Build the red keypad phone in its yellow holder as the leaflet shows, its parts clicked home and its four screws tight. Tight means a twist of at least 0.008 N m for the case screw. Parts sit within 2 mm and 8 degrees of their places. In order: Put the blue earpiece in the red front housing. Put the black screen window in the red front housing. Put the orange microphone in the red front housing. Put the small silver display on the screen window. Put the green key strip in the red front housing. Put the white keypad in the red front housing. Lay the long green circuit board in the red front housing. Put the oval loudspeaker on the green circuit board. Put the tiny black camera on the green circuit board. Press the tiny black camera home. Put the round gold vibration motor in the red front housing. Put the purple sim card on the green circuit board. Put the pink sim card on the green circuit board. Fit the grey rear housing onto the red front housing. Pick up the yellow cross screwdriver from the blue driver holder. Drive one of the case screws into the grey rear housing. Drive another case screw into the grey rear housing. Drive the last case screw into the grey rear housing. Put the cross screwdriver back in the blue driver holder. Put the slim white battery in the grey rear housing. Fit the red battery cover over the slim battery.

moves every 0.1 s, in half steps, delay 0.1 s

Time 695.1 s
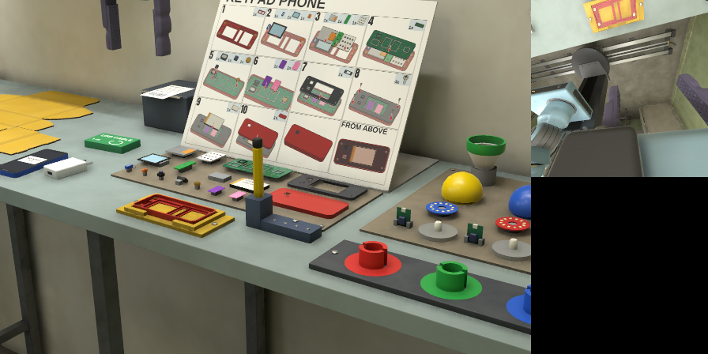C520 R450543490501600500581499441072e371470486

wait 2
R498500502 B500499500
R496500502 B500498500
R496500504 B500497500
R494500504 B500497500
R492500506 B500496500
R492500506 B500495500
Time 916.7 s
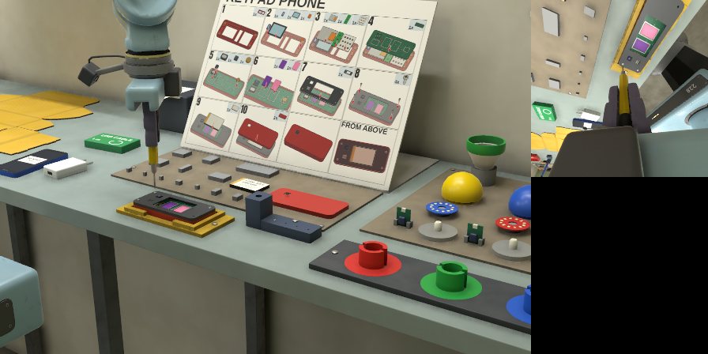C520 R454582519500600500510500401011e409469492

R494500498500388502500
R494498496500388502500
R496500494502386500500
R496500494502386500500
R498500494500388502500e514498482
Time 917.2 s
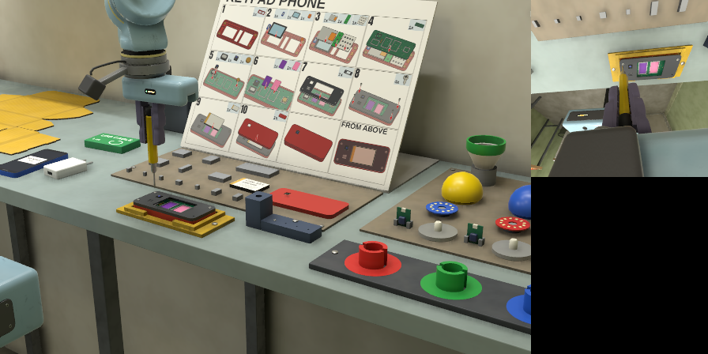C520 R453582518500600500596500470011e415468484

R500500494500386502500
R502500494502386500500
R504500492502388500500
R502500494500386502500
R504500496500386502500
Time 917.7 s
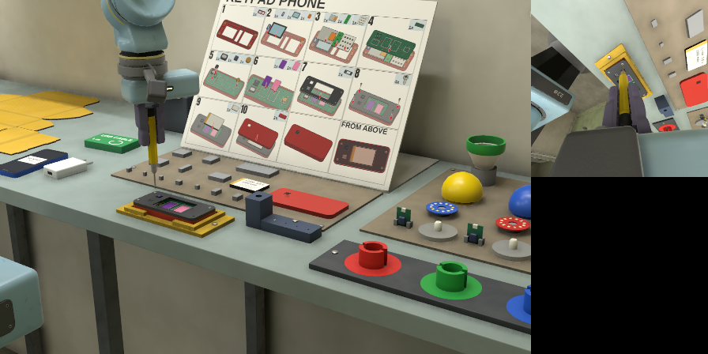C520 R453582517500600500579500562011e418467479

R506500498502386502500
R506500498502392502500
R504500498500416500500
R502500500500448500500
R500500500500472500500
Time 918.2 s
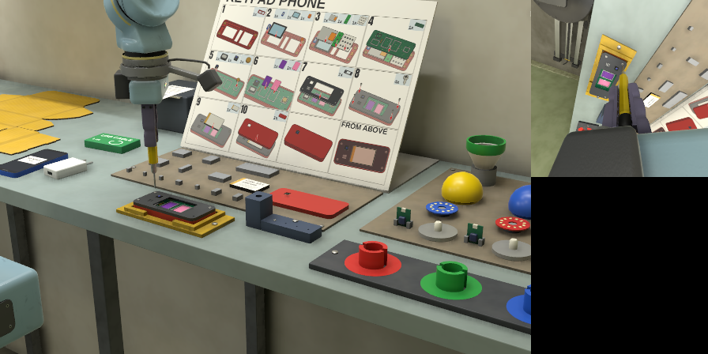C520 R454582516500600500493500600011e424468474

R502500500500488500500
hold
hold
hold
R500504500
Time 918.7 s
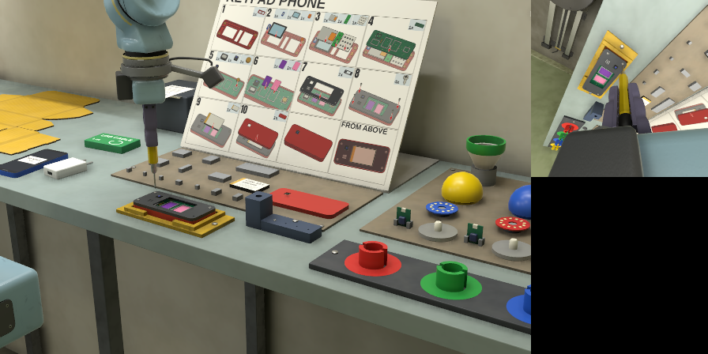C520 R454582516500600500479500598011e425468474

R500510500
R500512500
R500510500
R500506500
R500506500500508500500
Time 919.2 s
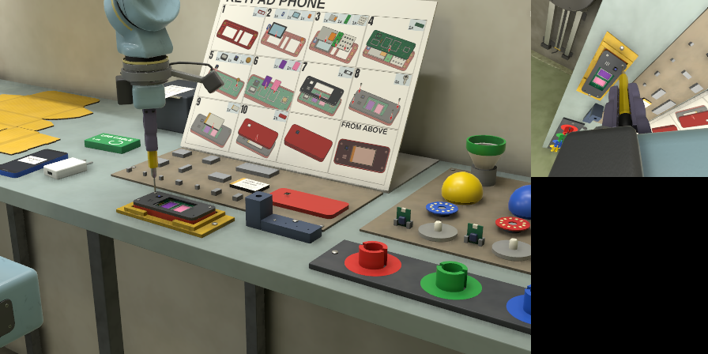C520 R454584516500600500480500598011e426469474

R498508500500548500500
R496512500500592500500
R494512502498612498500
R494512502498616498500e475502535
R496512504498618500500
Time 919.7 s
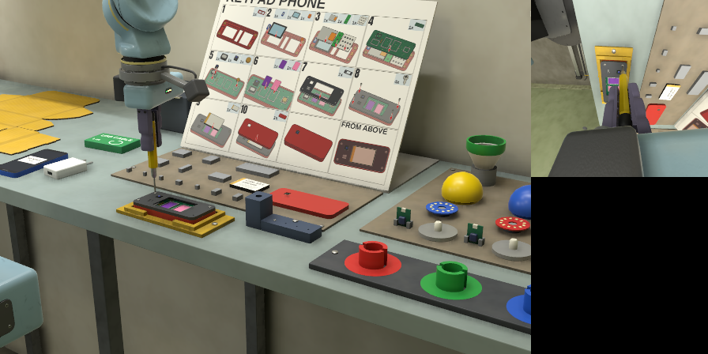C520 R453584516500600500546500589011e423468477

R498512504498618500500
R498512506498620500500
R498512506498620498500
R500512506498618498500
R502512506498616500500
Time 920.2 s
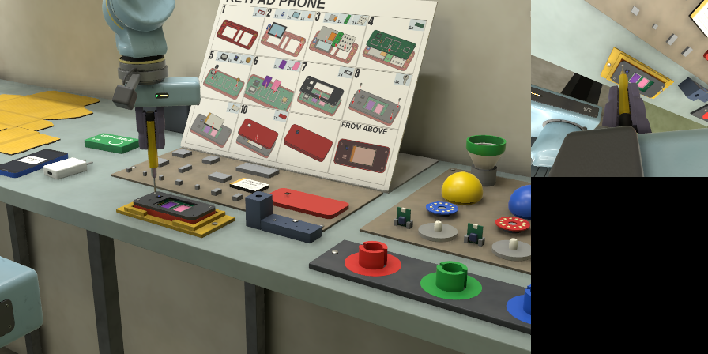C520 R453584518500600500600500499011e416468484

R504512506500616500500
R504512506500620500500
R506512504498620500500e479512541
R506512504498620500500e477514543
R506512502498618498500e479514541
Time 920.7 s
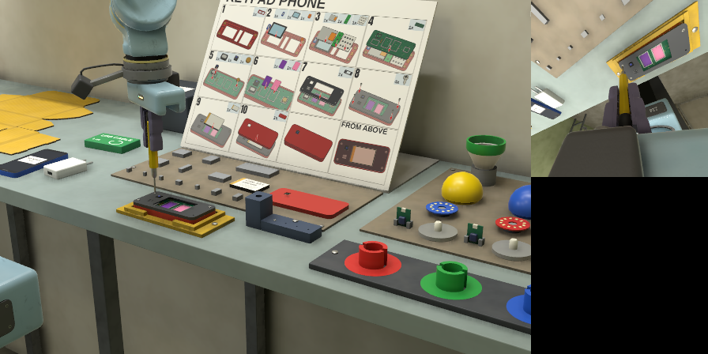C520 R454584519500600500544500410011e410470492

R506512500500618498500e481516538
R506512500500620500500
R506512498500618500500
R506512498500620498500
R504512496500620498500
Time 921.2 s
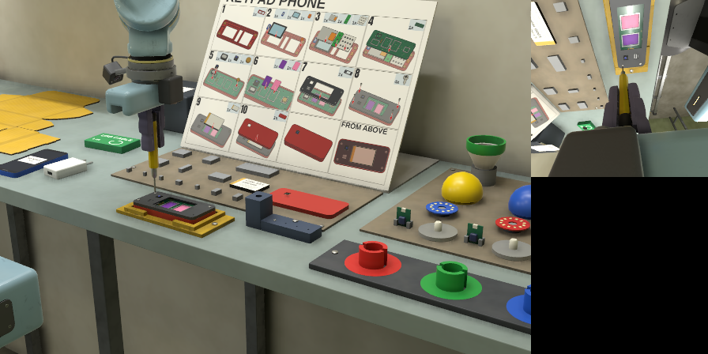C520 R455584518500600500432500427011e402474503

R504512496500618498500
R502510496500612498500
R502500498500570498500
R502488500500528498500
R500488500
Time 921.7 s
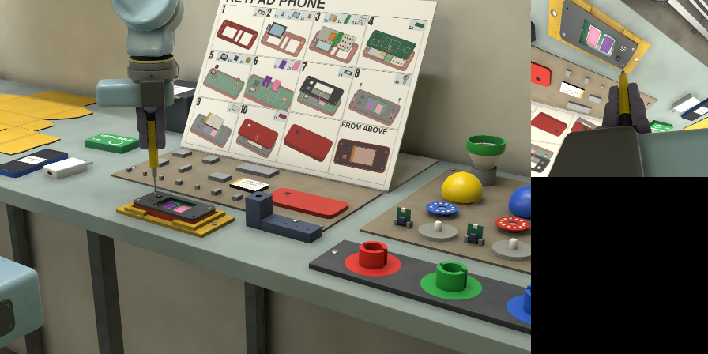C520 R456583517500600499400500493011e396477510

R500494500
hold
hold
R504492498500496500500
R512486494500492500500
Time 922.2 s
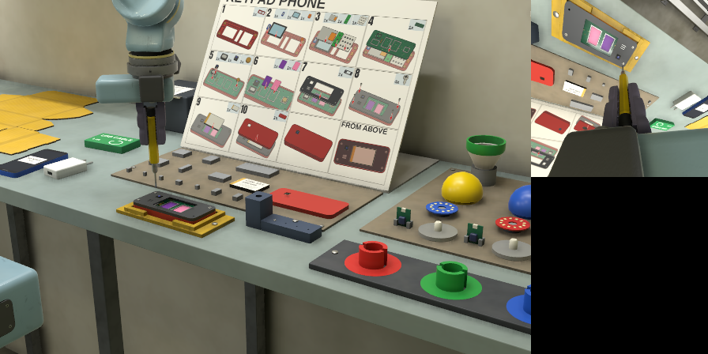C520 R456582517500600499400500493011e395477509

R530484481500478502500
R547488471500460502500
R567490460502444500500
R579492454502430500500
R583492452500420500500
